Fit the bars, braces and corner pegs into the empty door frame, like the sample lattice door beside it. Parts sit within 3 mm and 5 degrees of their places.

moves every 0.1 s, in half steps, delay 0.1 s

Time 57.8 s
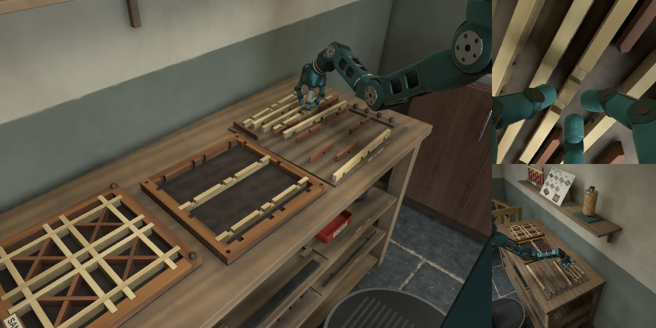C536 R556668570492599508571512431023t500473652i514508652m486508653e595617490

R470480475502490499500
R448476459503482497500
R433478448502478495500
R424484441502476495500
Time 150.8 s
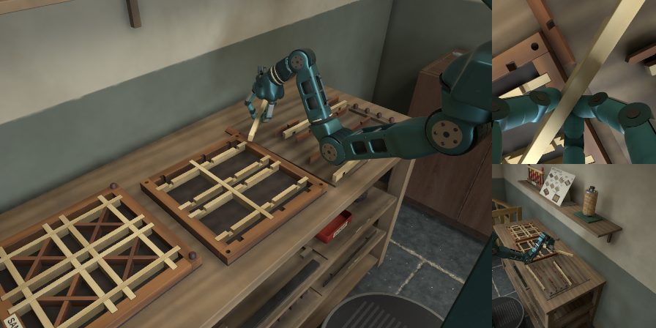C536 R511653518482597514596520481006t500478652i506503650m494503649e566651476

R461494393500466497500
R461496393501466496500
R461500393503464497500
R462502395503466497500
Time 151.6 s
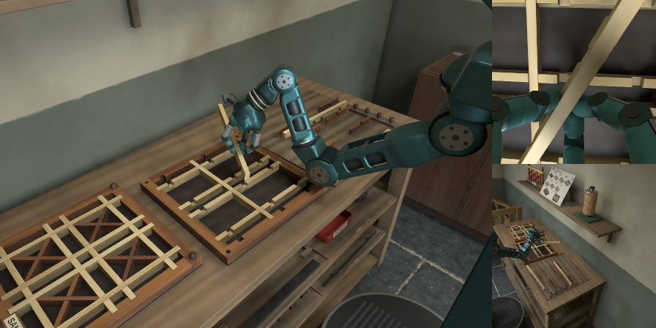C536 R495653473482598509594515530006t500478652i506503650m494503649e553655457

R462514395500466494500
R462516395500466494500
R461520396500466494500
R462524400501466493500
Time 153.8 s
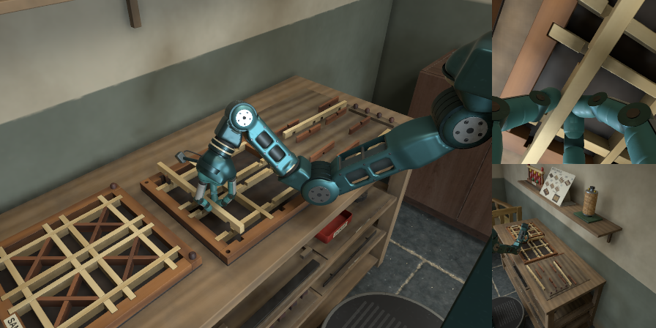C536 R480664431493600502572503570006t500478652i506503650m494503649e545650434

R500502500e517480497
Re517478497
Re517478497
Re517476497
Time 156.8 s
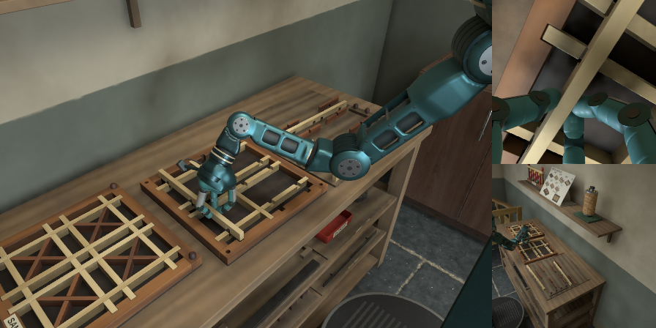C536 R480671432493600502572504570006t500478652i506503650m494503649e560629432

hold
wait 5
R501498501
hold
Rm522487482
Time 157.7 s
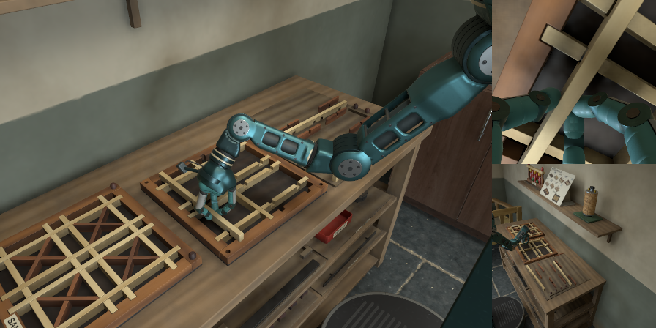C536 R480672432492600502572504570006t500478652i506503650m494503649e560629432

R501500501
R501502501
R501510501
R501518501
R501520501
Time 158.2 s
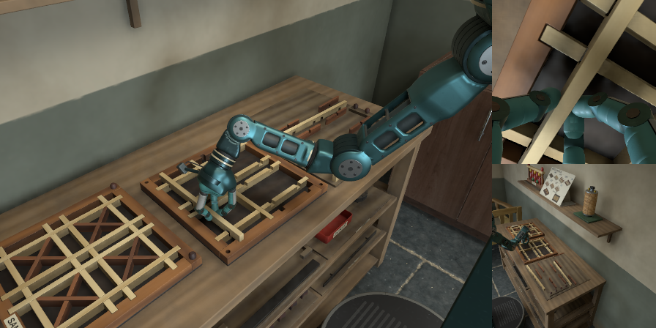C536 R480673432492600502572504570006t500478652i506503650m494503649e560629432

R501516501
R501510501
hold
hold
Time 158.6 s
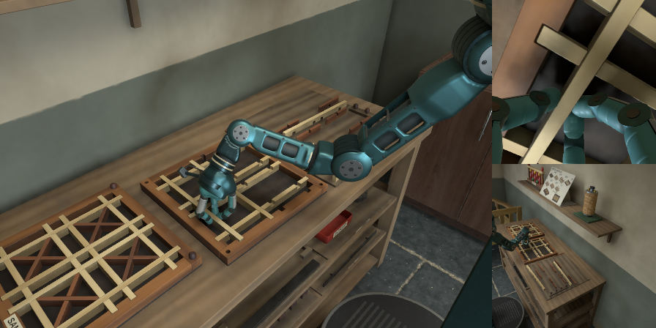C536 R479676432492600502572504570006t500478652i505503650m494503649e561629432

hold
Rt500502498i496498497m503498498
Rt500492500i508505503m492505503
Rt500489500
Rt500489499
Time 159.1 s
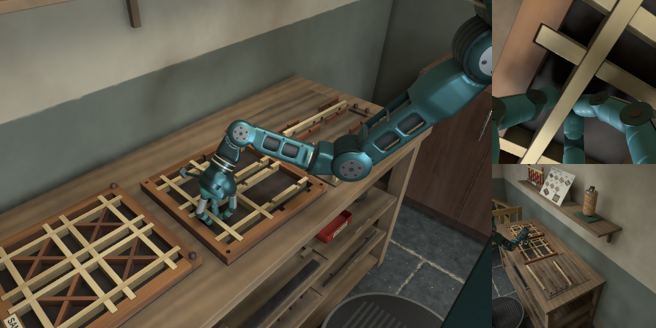C536 R480676432492600502572504570014t500474652i508505651m491505651e561630432

Rt500497500
Rt500504501
Rt500506501
hold
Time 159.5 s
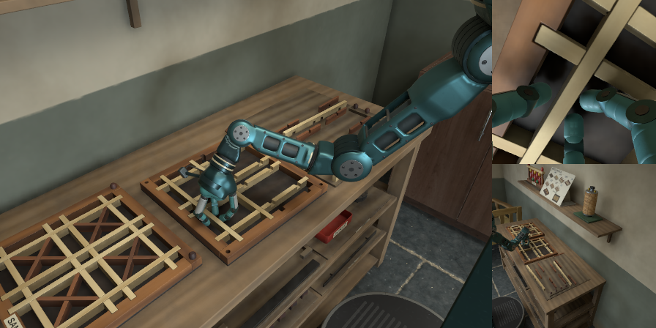C536 R480676432492600502572504570024t500470652i513508652m487508652e561630432

hold
hold
R500486500
R500472500
R500464500
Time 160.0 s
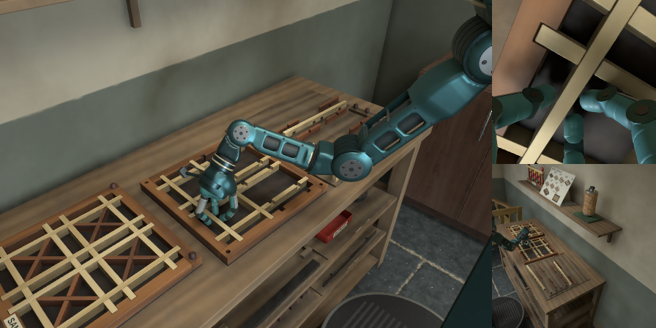C536 R480675432492600502572504570022t500472652i513508652m487508652e561630432

R504466504500502500500
R516470527500510500500
R534478554503520500500
R550482578503530500500
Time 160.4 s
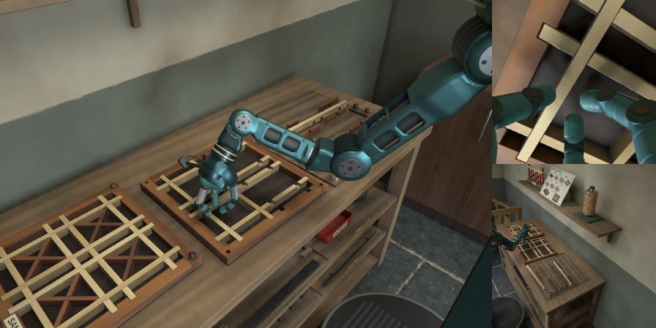C536 R481668434492600502574504568022t500472652i513508652m487508652e561629433

R560486591503536500500
R563488596503538500500
R563490599503538500500
R562492598503538500500
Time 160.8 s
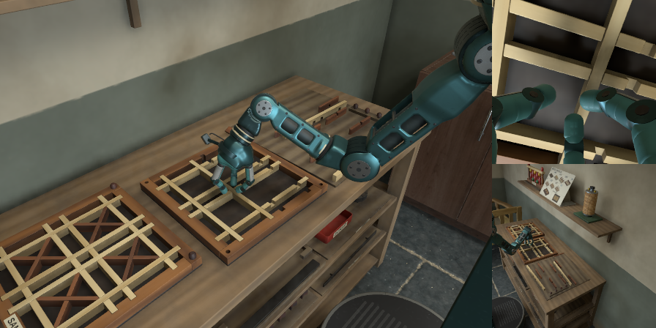C536 R493665452493600506588504548022t500472652i513508652m487508652e570634437

R562492598504538498500
R563494596504538498500
R562494598504538498500
R562496598503538497500
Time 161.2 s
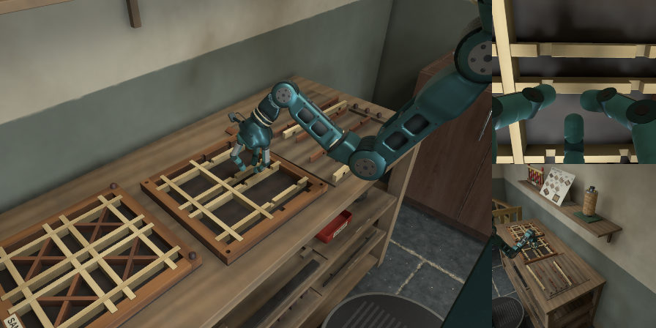C536 R506663473495599509597503522022t500472652i513508652m487508652e577637442

R562498598503538497500
R562498598504538498500
R562500598504538498500
R562500598504538498500
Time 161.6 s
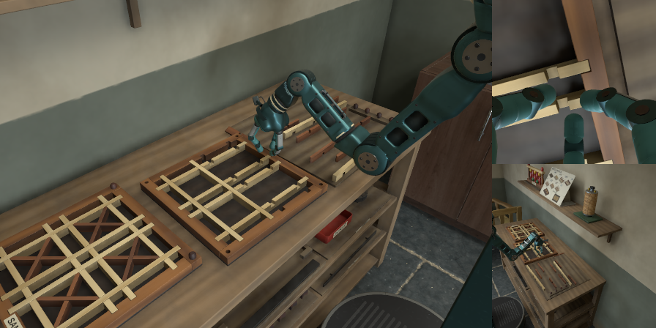C536 R519663493499599512600502495022t500472652i513508652m487508652e582637448

R562500598503538497500
R562502598503538497500
R562504598504538498500
R563506596504538498500
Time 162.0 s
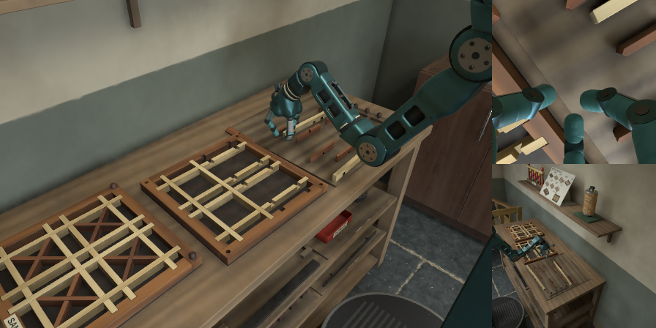C536 R532663514503599513595501468022t500472652i513508652m487508652e585636455

R563506599503538497500
R562506598503538497500
R559508595503536497500
R553510584503532497500
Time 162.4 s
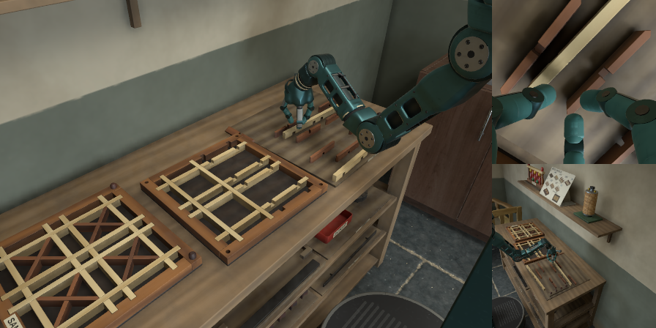C536 R545664534509599513582500443022t500472652i513508652m487508652e587632464

R543510568501526499500
R531510549503520500500
R519510532503514500500
R510506515
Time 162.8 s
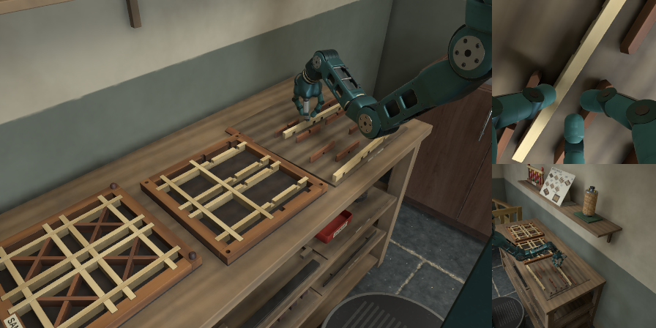C536 R555666549512599511569500428022t500472652i513508652m487508652e588627472

hold
R500500500
hold
R499502499
R497514500
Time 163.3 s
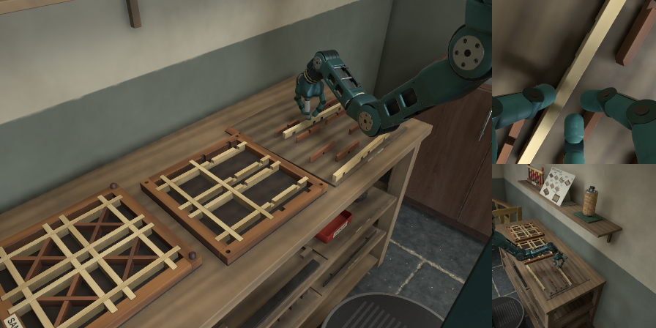C536 R556667551513598512567500426022t500472652i513508652m487508652e588626473

R497526500
R499532499
R500530500
R500524500
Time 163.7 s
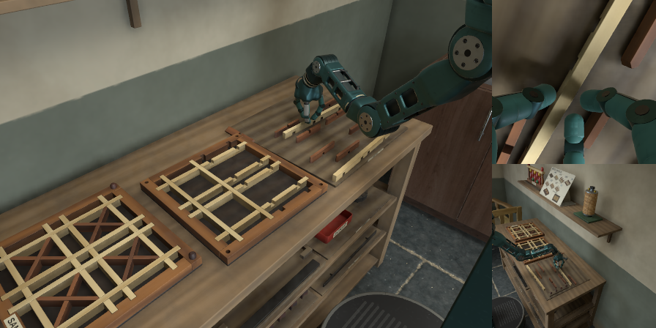C536 R556672551513598512567500426022t500472652i513508652m487508652e588627473

R500516500
R500508500500500500500
hold
R500500500
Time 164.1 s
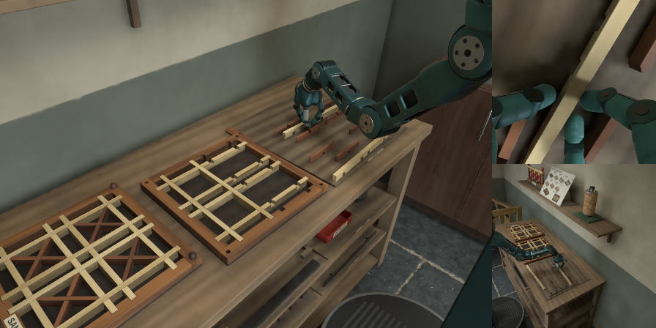C536 R556676551513598512567500426022t500472652i513508652m487508652e588627472

hold
Rt500503500i498499500m502499500
Rt500508500
Rt500512500
Rt500509500
Rt500504497i491495495m509495495
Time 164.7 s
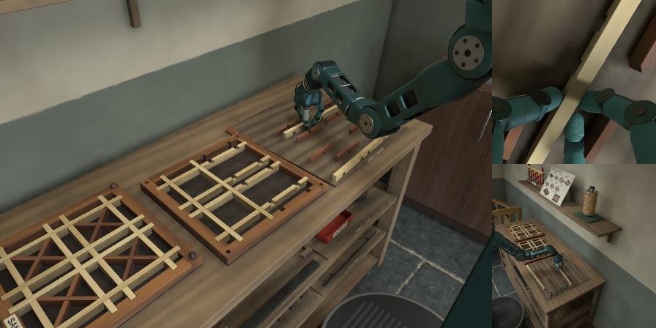C536 R556676551513598512567500426016t500480653i512507653m488507652e588627472

Rt500512492i480488487m520489487
Rt500518489i474485482m525486482
Rt500521488i480488485m520488485
R500498500t500522488i478487483m521488484
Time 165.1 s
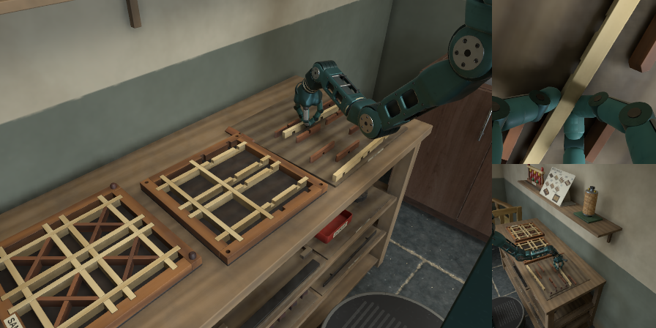C536 R556676551513598512567500426007t500478652i506503649m494503649e588627472

R500490500m521488483
R500482500
R500468500
R500456500
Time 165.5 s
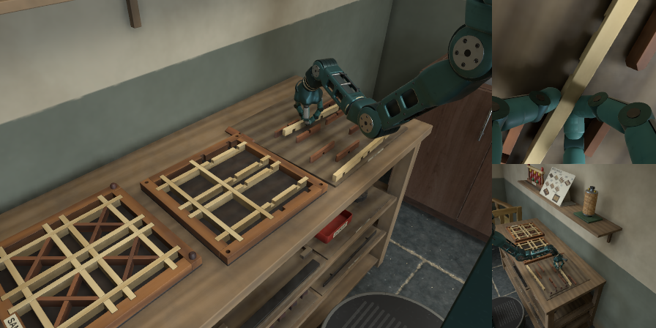C536 R556673551513598512567500426007t500478652i506503649m494503649e588627472

R500456500
R500466500
R500482500
hold
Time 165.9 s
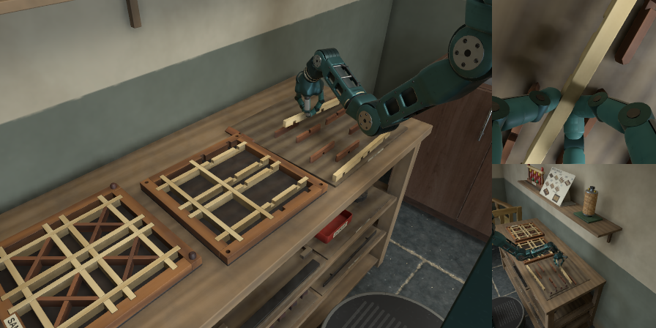C536 R556665551513598512567500426007t500478652i506503649m494503649e588626474

hold
R493484485503492500500
R484470468507484501500
R472464445509474503500
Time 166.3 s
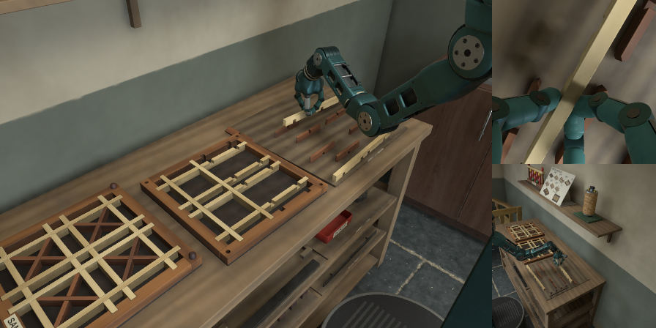C536 R555663549512598513570501428007t500478652i506503649m494503649e588626473

R463466432507468501500
R459470425504462501500
R459474422503460500500
R460480423503460500500
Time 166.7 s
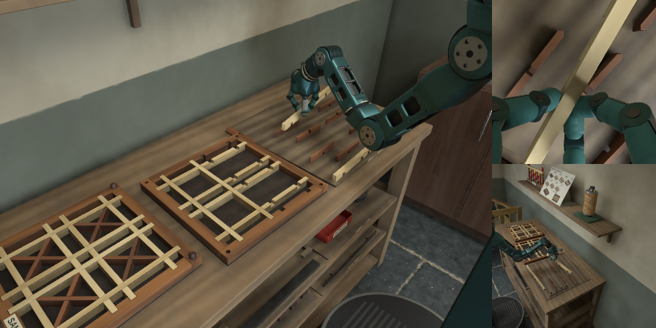C536 R547656536506598521585506447007t500478652i506503649m494503649e588632465

R457482423503462500500
R457486423501462499500
R457490423501462499500
R459492425503460500500
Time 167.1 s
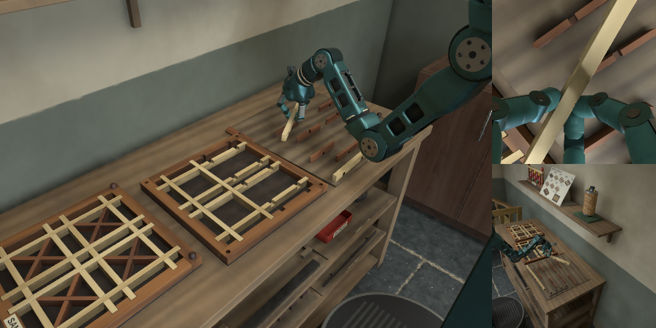C536 R538653519501597524596506473007t500478652i506503649m494503649e587635458

R460496423503460500500
R460498423500462500500
R459502425500462500500
R457504423500462500500
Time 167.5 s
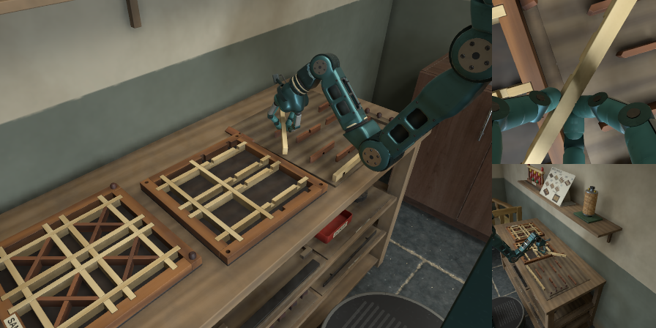C536 R529652503494597525600506501007t500478652i506503649m494503649e586638452

R457506423501462499500
R459510425501460499500
R459512425500460500500
R459516425500462500500
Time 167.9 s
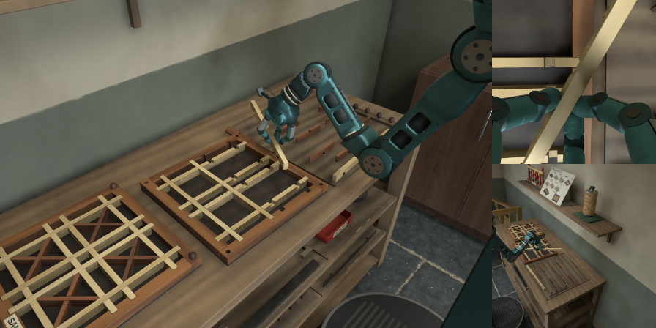C536 R520654487488596524596505529006t500478652i506503649m494503649e585639446

R459518425500462500500
R459524425500460500500
R460526426499462499500
R465528436499468499500
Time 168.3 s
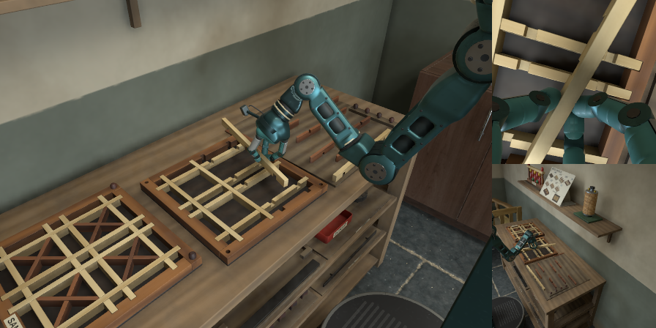C536 R512658471482596520584504555006t500478652i506503649m494503649e583640441

R470528447497472497500
R479528464498480496500
R487522476498488496500
R493514487
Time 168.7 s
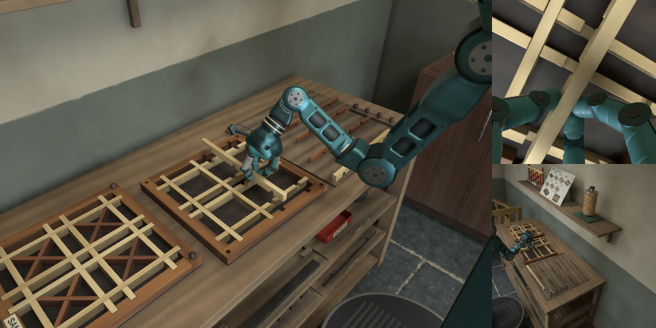C536 R506664461482597516573502569006t500478652i506503649m494503649e581640439

R497504497499498499500
R500500500
hold
R501502501
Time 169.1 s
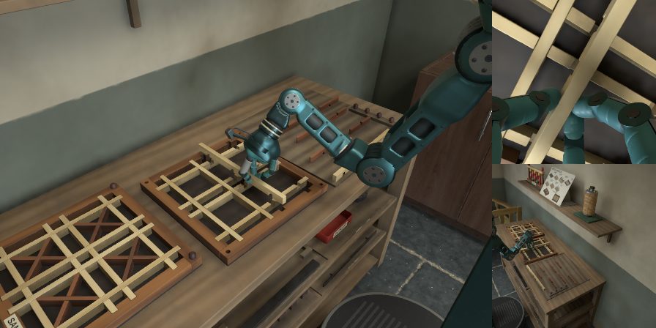C536 R505665460483597515572502570006t500478652i506503649m494503649e581639438

R501518501500500503500
R503532500
R503528500
R500516500
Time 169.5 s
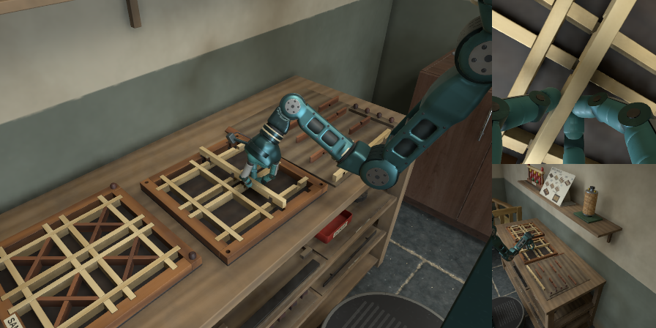C536 R506669460482597515571503570006t500478652i506503649m494503649e583640438

R500512500
R500512500
R500510500
hold
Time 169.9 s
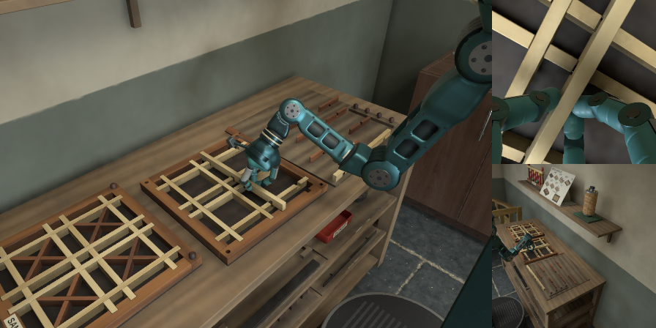C536 R505672460482597515572503570006t500478652i505503649m494503649e584641437

hold
hold
R503508500
R503516500
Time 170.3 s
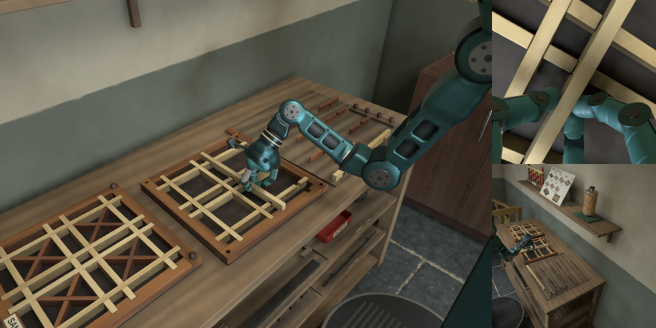C536 R505673460482597515572503570006t500478652i505503649m494503649e584641437

R500520500
R500518500
hold
hold
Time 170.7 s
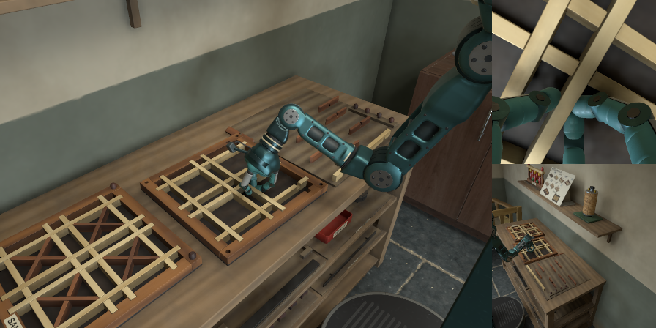C536 R505676460482597515572503570006t500478652i505503649m494503649e585641436

R500500500
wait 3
Rt500493500i508505503m492505504
Rt500490500
Rt500488500
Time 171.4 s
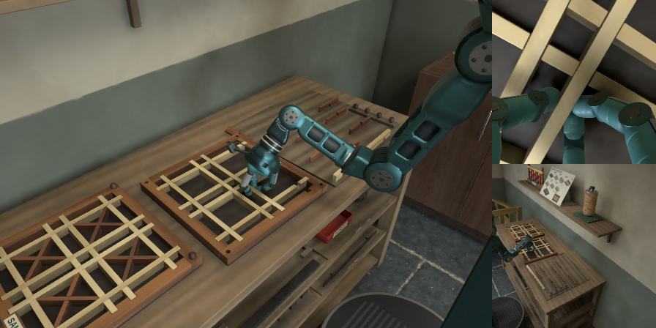C536 R505677460482597515572503570011t500476652i507504650m493504650e585641436

Rt500494500i506503502m495503502
Rt500501501i502501501
Rt500505500
Rt500505501
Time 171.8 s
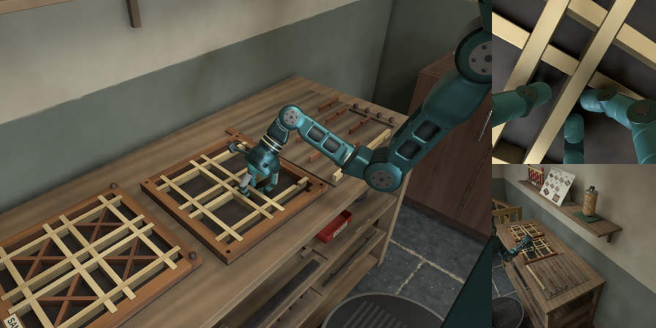C536 R505676460482597515571503570026t500469652i514508653m486508653e585641436

hold
hold
hold
hold
R500486500
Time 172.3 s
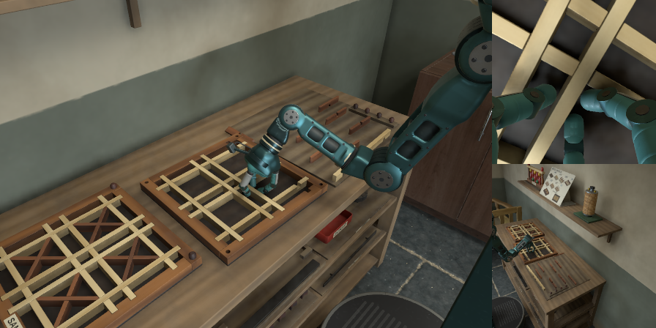C536 R505676460482597515571503570023t500473653i514508653m486508653e585641436

R500470500
R500462500
R506464503500502500500
R527470515499510499500
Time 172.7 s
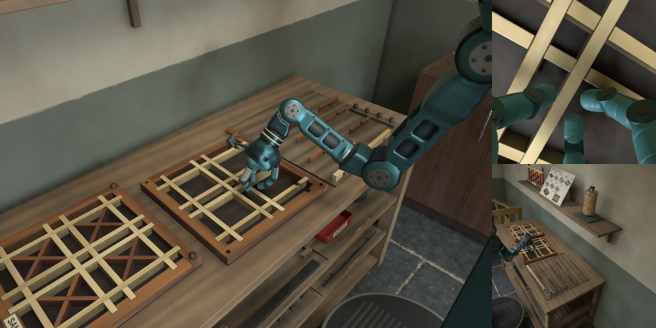C536 R506671460481597515571503570023t500473653i514508653m486508653e584641437

R552476530497522497500
R574482541496532496500
R586486546496536496500
R590488550496538496500
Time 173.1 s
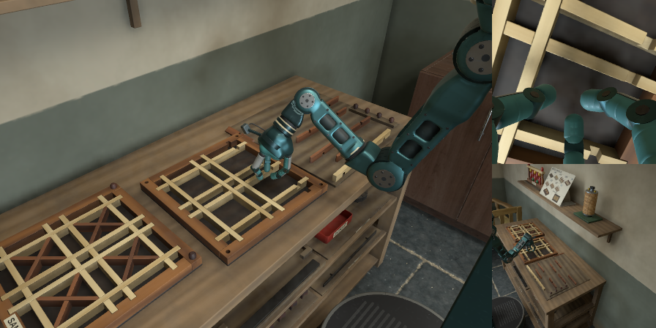C536 R517666467486598515582503557023t500473653i514508653m486508653e588642438

R590490550496540496500
R590492550496540496500
R590494550494538494500
R592496552496538496500
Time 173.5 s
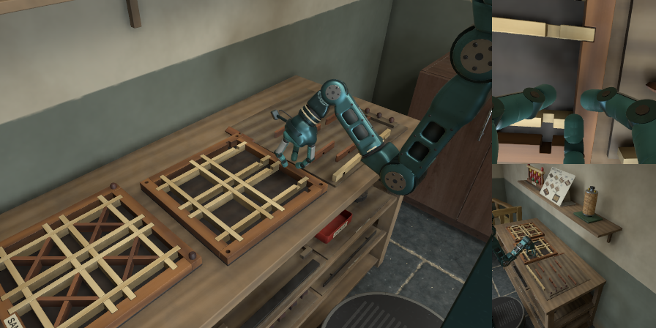C536 R537664477492599515595503531023t500473653i514508653m486508653e597644437

R592496552496540496500
R590498550494540497500
R590498550494538497500
R590500550494538497500
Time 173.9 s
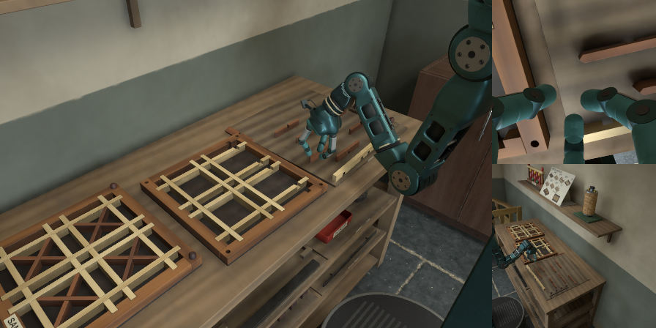C536 R556663488497599512600502503023t500473653i514508653m486508653e603645437

R590500553494538497500
R590502553496538499500
R592504552494540500500
R592506552494540500500
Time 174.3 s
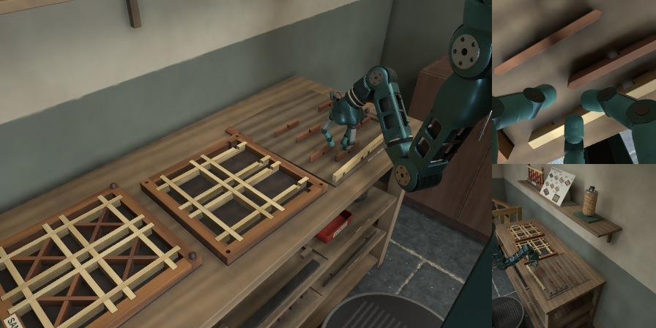C536 R575663499500600508597502475023t500473653i514508653m486508653e607645439

R592506552494538500500
R592508552494538500500
R590510550494538500500
R577510543497534500500
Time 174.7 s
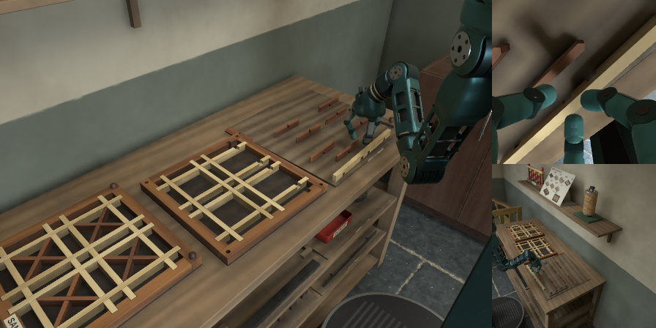C536 R595665509500600502586501449023t500473653i514508653m486508653e610644443

R563510535497528500500
R547510526497520500500
R533510518500512500500
R516506510501506499500
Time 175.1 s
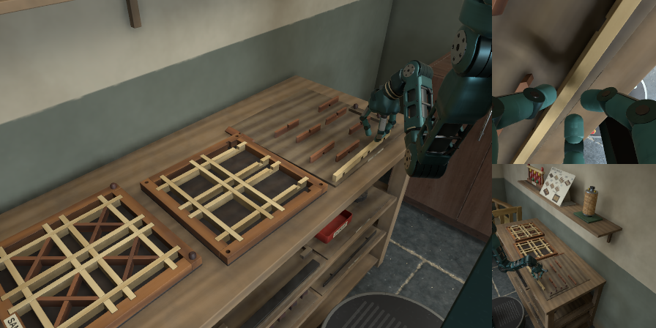C536 R607667516500600499575500434023t500473653i514508653m486508653e614643448

hold
hold
R499500499500500500500
R499502499
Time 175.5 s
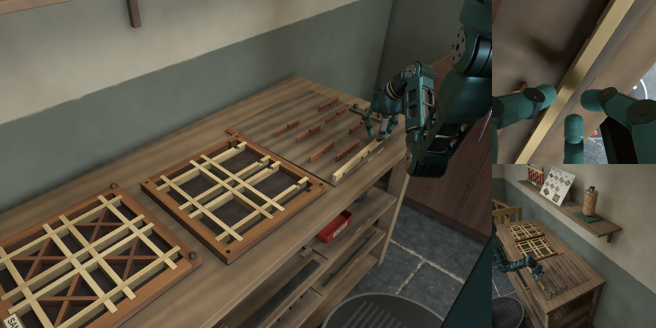C536 R608668517500600500574500433023t500473653i514508653m486508653e615643448

R499512499
R498522496
R498528496
R499530499
